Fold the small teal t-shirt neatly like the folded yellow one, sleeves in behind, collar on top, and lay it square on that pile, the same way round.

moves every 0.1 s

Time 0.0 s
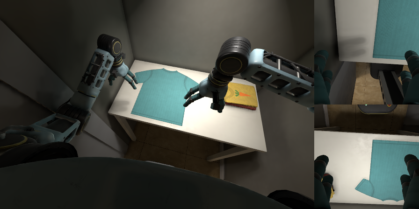C560 R543607311500600500402500519112t519434631i519566631m481566631r481434631e607561271 L453631357500600500598500481111t519566631i519434631m481434631r481566631e424602291

R500500499 L500499499
B502499501
B508497502
B516494504
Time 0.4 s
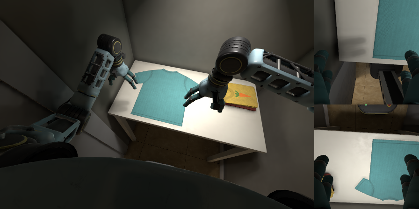C560 R543607312500600500402500519112t519434631i519566631m481566631r481434631e608561272 L453631358500600500598500481111t519566631i519434631m481434631r481566631e424602292

B525491507
R502501502 B533488509
B540486511
L501500500 B545484512
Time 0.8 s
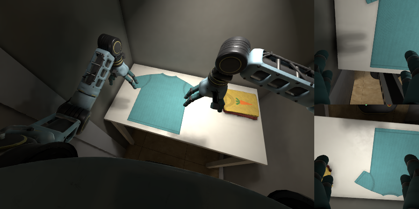C560 R543607312500600500402500519112t519434631i519566631m481566631r481434631e606561269 L453631358500600500598500481111t519566631i519434631m481434631r481566631e423602290

B549482513
B553481514
B555480515
B556480516
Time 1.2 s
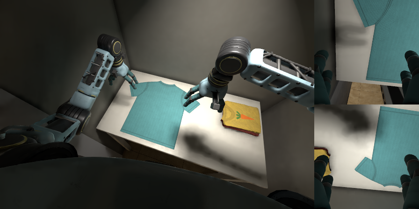C560 R543607312500600500402500519112t519434631i519566631m481566631r481434631e606561268 L453631358500600500598500481111t519566631i519434631m481434631r481566631e422602290

B556480515
B554481515
B551482514
B546483513
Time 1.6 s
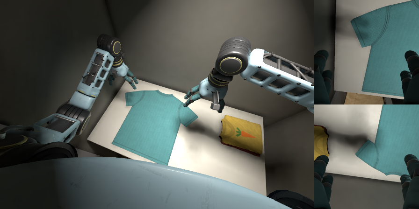C560 R543607311500600500402500519112t519434631i519566631m481566631r481434631e606561268 L452631357500600500598500481111t519566631i519434631m481434631r481566631e422602289

B541485511
B534487509
B527490507
B519493505
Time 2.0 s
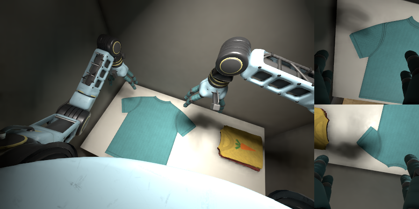C560 R542607311500600500402500519112t519434631i519566631m481566631r481434631e606561269 L452631357500600500598500481111t519566631i519434631m481434631r481566631e422602289

B511496503
hold
hold
hold
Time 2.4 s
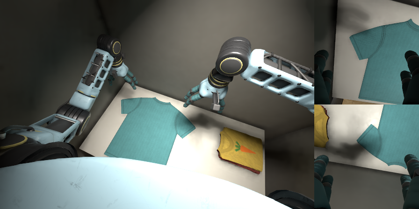C560 R543607311500600500402500519112t519434631i519566631m481566631r481434631e607561271 L452631357500600500598500481111t519566631i519434631m481434631r481566631e423602291

hold
hold
R501507500500503500500t500502500i500498500m500498500r500502500 L508503489500501500500t500498500i500503500m500503500r500497500
R500514498500506500500t500505502i500492503m500492503r500508503 L515506475t500495502i500508503m500508503r500492503e495508488
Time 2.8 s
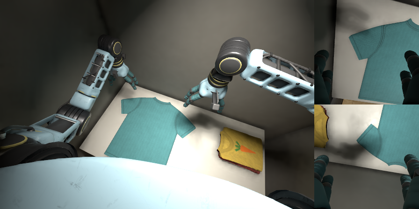C560 R543607311500600500402500520112t519434631i519565631m481565631r481435631e607561271 L453631357500600500598500481111t519566631i519434631m481434631r481566631e424602291

R499519496500509500500t500504500i500496500m500496500r500504500 L521508464500502500500t500496500i500504500m500504500r500496500e492510483
R499521496500510500500t500506502i500490503m500490503r500510503 L523508461500502500500t500493502i500510503m500510503r500490503e491509483
R500521497500510500500t500515503i500476504m500476504r500524504 L524509461500503500500t500485503i500524504m500524504r500476504e494509484
R500522498500510500500t500502499i500499499m500499499r500501499 L524510462t500497499i500502499m500502499r500499499e495508485
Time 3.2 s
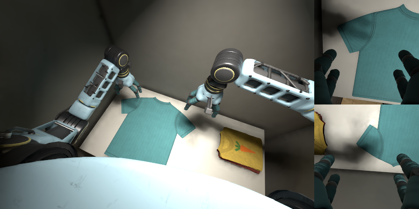C560 R543615311500600499405500532088t519446634i519550635m481550635r481450635e607564271 L461634344499600501598501478087t519554634i519450635m481450635r481550635e421606285

R500522498501510500500i500504497m500504497r500496497 L523510463499503499500r500503497e492505487
R499522497501510500500t500496497i500509496m500509496r500491496 L523509463t500504497i500491496m500491496r500509496e488501491
R499521497501510500500t500501498i500503497m500503497r500497497 L523509462499502499500t500499499i500497498m500497498r500503498e486497495
R499521497500509500500t500504500i500498499m500498499r500502499 L523509462499502500500t500496500i500501499m500501499r500498499e485494499
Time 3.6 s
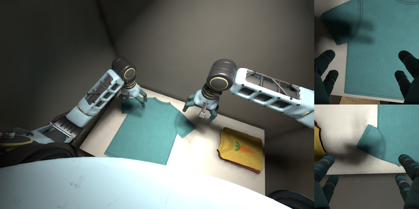C560 R542623310500600500409500542096t519444631i519556631m481556631r481444631e607567270 L469638332500600501597500475095t519556631i519444632m481444632r481556632e417607281

R499521498500509500500t500505500i500497500m500497500r500503500 L523509462499503500500t500495500i500503500m500503500r500497500e486493501
R500522498500510500500t500506500i500495500m500495500r500505500 L523509462t500496500i500503500m500503500r500496500e489493503
R500522497500510500500 L523510462499502499500t500496500i500504500m500504500r500496500e495498499
R500521497501510500500t500505500i500496500m500496500r500504500 L523510462499502499500t500496500
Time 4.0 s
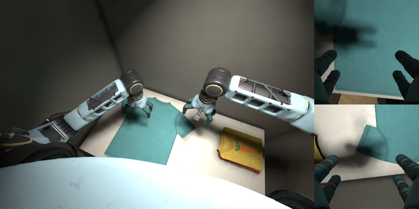C560 R542630310500600499415500552085t519450631i519552631m481552631r481448631e607570269 L477641320500600500596500473087t519550631i519447632m481447632r481552631e413605281

R500521497501510500500t500504500i500496500m500496500r500504500 L523509462499503499500t500495500i500504500m500504500r500496500
R500520497501509500500i500496500m500496500r500504500 L522508464i500504500m500504500r500496500
R500515498500507500500i500496500m500496500r500504500 L515506474500502500500r500496500
Rt500505500i500493500m500493500r500507500 Li500504500m500504500r500496500
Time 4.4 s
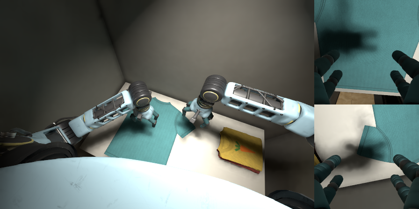C560 R542636310500600500420500560078t519453631i519548631m481548631r481452631e606574268 L483644309500600500595500470079t519546631i519451631m481451631r481548631e416608279

R499502499t500501500i500498500m500498500r500502500 L502501495t500495500i500507500m500507500r500493500
Rt500505500i500492500m500492500r500508500 Lt500489500i500515500m500515500r500485500
Rt500498500i500501500m500501500r500499500 Lt500498500i500503500m500503500r500497500
Lt500504500i500497500m500497500r500503500
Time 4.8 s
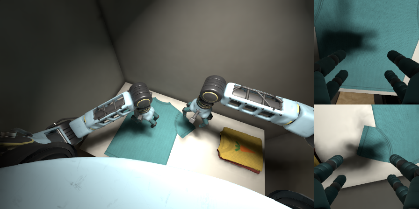C560 R542637309500600500421500561071t519456631i519543631m481543631r481457631e606574268 L484644309500600500595500470064t519540631i519460632m481460632r481539632e416608278

hold
hold
R500499498 L500499498
hold
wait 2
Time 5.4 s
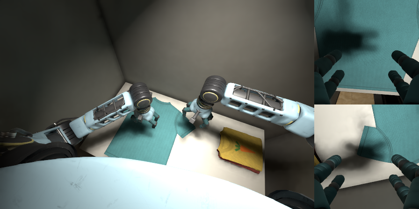C560 R542637309500600500421500561075t519454631i519546631m481546631r481454631e606574268 L484644308500600500595500470075t519546631i519454632m481454632r481545632e416608278

R499506499500501500500t500501500i500499500m500499500r500501500 L503505488
R499513499500503500500t500506500i500492500m500492500r500508500 L506511478500501500500t500495500i500507500m500507500r500492500
R499518499500505500500t500504500i500496500m500496500r500504500 L508515469t500496500i500503500m500503500r500497500
R500520499500506500500t500508500i500488500m500488500r500512500 L509516466500502500500t500496500i500503500m500503500r500496500
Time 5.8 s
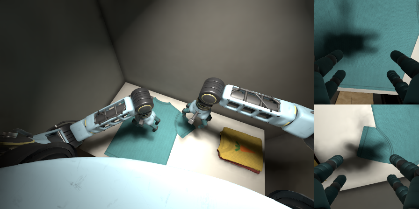C560 R542640309500600500422500563067t519458631i519542631m481542631r481458631e605575268 L485647303500600500595500469069t519543631i519458632m481458632r481541632e416610275

R500520499500506500500t500502500i500498500m500498500r500502500 L509516466t500497500i500504500m500504500r500496500
R500521499501505500500t500508500i500489499m500489499r500511499 L510516466500502500500t500491500i500514499m500514499r500486499
R500520499501505500500t500501500i500500499m500500499r500500499 L509515466t500496500i500503500m500503500r500497500e501505488
R500520499501505500500i500499500m500499500r500501500 L509516466500502500500t500495499i500506499m500506499r500493499
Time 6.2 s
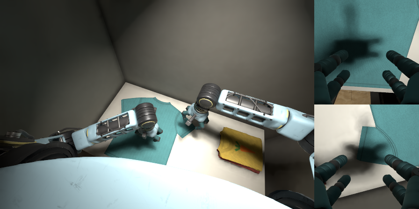C560 R542647309500600500426500568054t519464631i519534631m481534631r481466631e604578267 L488652292500600500595500468054t519536631i519465631m481465631r481534631e417612270

R500520499500506500500t500501500 L509516466t500499500i500499500m500499500r500502500
R500520499500506500500t500501500i500499500m500499500r500501500 L509516466500502499500i500501500m500501500r500499500
R500521499500506500500t500506499i500491499m500491499r500509499 L510516466t500496500i500506499m500506499r500494499
R500520499500506500500t500505500i500496500m500496500r500504500 L510516466499502500500i500504500m500504500r500498500
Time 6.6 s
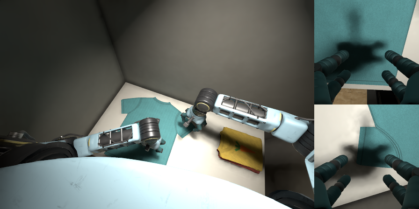C560 R542654309500600499431500573053t519465631i519534631m481534631r481466631e603581267 L492658281500600500594500466052t519535631i519466631m481466631r481533631e417614266

R499520499500505500500t500506499i500491499m500491499r500509499 L509516466499502500500t500493499i500510498m500510498r500490498
R499520499501505500500t500513498i500482496m500482496r500518496 L509516466t500497500i500502500m500502500r500499500
R500520499501505500500t500503500i500496500m500496500r500504500 L509516466t500495499i500508499m500508499r500492499e505504488
R500521499501506500500t500507499i500490498m500490498r500510498 L509516466500501500500t500498501i500501501m500501501r500500501
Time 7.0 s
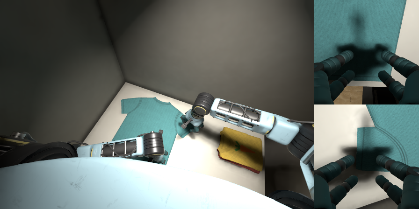C560 R542660309500600500435500576032t519474630i519522629m481522629r481478629e601584266 L494663272500600500593500464041t519529631i519472630m481472630r481527630e419615261

R500520499500506500500t500497501i500507502m500507502r500493502 L509515466500502500500t500495499i500507499m500507499r500493499
R500520499500506500500t500499501i500502501m500502501r500498501 L509516466t500498501i500501501m500501501r500500501
R500520499500505500500t500499502i500505502m500505502r500495502 L509516466500502499500t500496499i500507499m500507499r500493499e508505477
R500519499500505500500t500501501i500502501m500502501r500498501e495506501 L509515468500502499500t500501501i500499501m500499501r500501501e507505474
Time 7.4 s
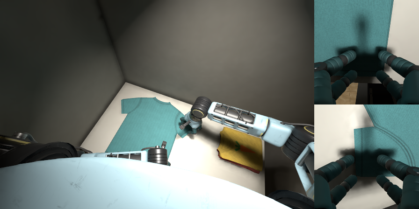C560 R542668309500600499441500581034t519474631i519524631m481524631r481476631e599587266 L498669259499600500593500463032t519525631i519477631m481477631r481524631e422617256

R499514499t500501500e496503502 L506510477t500500501
R499507500501502500500 L503505487t500501501r500503501
Li500498500m500498500
hold
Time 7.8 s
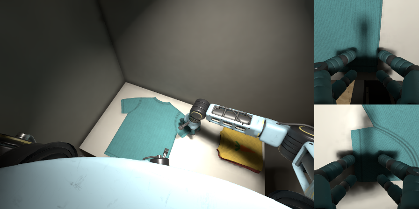C560 R542671310500600500444500583034t519475631i519525631m481525631r481475631e598588267 L500671254500600500592500461033t519525632i519476631m481476631r481524631e423618251

R500499499
hold
R500500498 L499501499
R499503499 L499504499
